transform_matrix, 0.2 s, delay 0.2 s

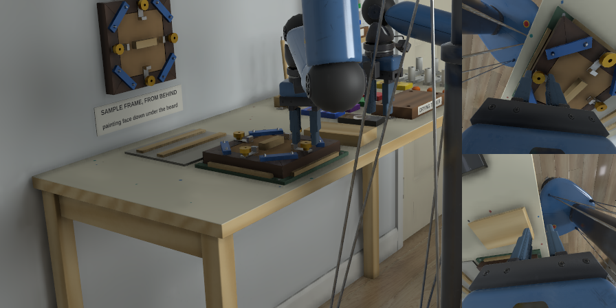R 239 -140 85, 0 0 -100, -99 -17 0, 32. L 246 96 66, 0 0 -100, 88 47 0, 31. Base. Camera -863 1221 500, 74 -61 -28, -65 -76 -6
right matrix: 0.169 -0.986 0.000 0.239 -0.986 -0.169 -0.002 -0.140 0.002 0.000 -1.000 0.085; gripper: 0.032
left matrix: -0.471 0.882 0.003 0.246 0.882 0.471 -0.002 0.096 -0.003 0.002 -1.000 0.066; gripper: 0.031
base: 0.000 0.000 0.000

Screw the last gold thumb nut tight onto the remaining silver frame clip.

right matrix: 0.169 -0.986 0.000 0.240 -0.986 -0.169 -0.002 -0.140 0.002 0.000 -1.000 0.085
left matrix: -0.992 0.124 0.003 0.246 0.124 0.992 0.002 0.096 -0.003 0.002 -1.000 0.066
